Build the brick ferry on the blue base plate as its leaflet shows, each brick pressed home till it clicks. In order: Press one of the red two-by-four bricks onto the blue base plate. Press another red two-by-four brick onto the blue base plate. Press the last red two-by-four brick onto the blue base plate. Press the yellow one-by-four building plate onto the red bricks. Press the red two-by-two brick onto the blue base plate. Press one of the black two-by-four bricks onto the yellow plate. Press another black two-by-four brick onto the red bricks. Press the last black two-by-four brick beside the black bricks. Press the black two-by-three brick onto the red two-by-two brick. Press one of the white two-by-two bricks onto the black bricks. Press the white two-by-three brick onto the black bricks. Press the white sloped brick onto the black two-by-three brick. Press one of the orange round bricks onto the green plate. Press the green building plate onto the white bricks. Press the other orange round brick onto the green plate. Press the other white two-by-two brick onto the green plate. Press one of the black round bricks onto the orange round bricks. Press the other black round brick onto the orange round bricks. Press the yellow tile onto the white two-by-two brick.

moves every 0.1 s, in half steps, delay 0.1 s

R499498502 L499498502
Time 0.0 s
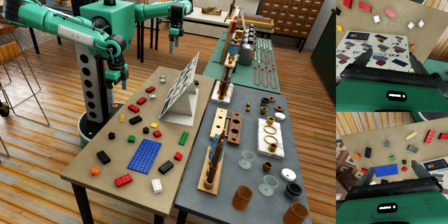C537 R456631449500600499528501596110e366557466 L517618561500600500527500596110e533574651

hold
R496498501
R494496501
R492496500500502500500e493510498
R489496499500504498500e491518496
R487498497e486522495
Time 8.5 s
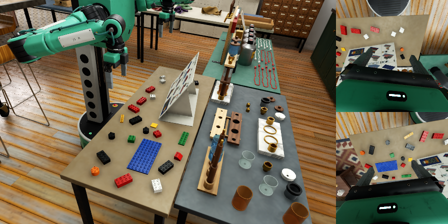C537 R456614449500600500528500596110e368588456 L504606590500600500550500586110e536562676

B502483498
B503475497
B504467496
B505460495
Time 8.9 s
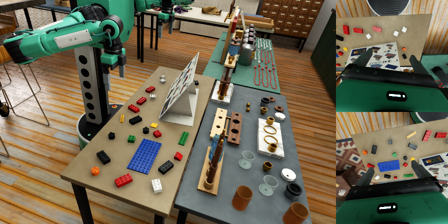C537 R454614443500600499529501596110e366588450 L503606584500600499551500586110e535562669

B505453494
B506447494
B507442493
B507438492
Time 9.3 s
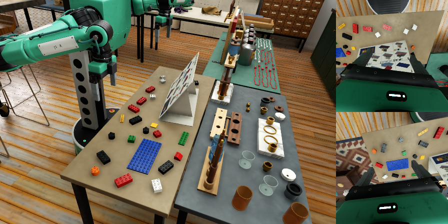C537 R448614423500600499530500595110e360588432 L499606563500600499552500585110e533562648

B507434492
B508431492
B508429491
B508428491
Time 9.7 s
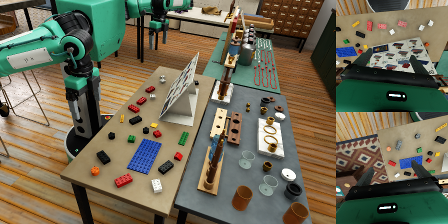C537 R439614395500600500532500595110e351588406 L493606534500600500554500584110e529562619

B508429492
B508429492
B508431491
B507433492
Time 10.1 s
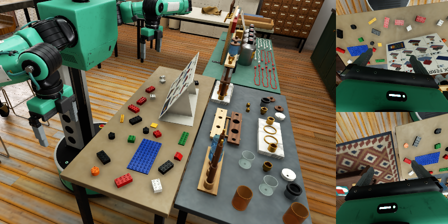C537 R428614365500600500535500594110e341588378 L486606502500600500556500583110e524562586

B507438492
B507441493
B506447493
B505453494
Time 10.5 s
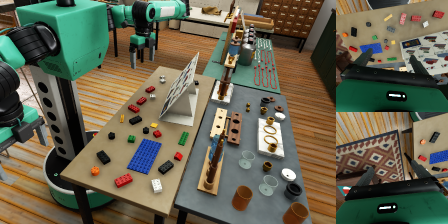C537 R418614338500600500537500593110e331588353 L479606474500600500558500582110e518562557

B505459495
B504466496
B503474497
B502482498
